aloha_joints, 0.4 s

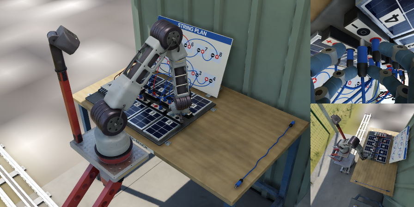R joints 12 42 132 -69 -39 -82, 711 50 105, 42 51 -75, -78 63 0, 43, tips 18 -29 147, 18 30 147, -18 14 145, -18 -14 144. Torso joints 513. Camera -415 -1007 1267, 55 60 -58, 71 -70 -6
[0.205, 0.730, 2.310, -1.199, -0.686, -1.432, 0.34, 0.018, -0.029, 0.147, 0.018, 0.030, 0.147, -0.018, 0.014, 0.145, -0.018, -0.014, 0.144, 0.513]

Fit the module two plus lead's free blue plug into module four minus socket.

[0.201, 0.736, 2.310, -1.182, -0.686, -1.445, 0.34, 0.018, -0.029, 0.147, 0.018, 0.030, 0.147, -0.018, -0.005, 0.136, -0.018, 0.004, 0.136, 0.513]
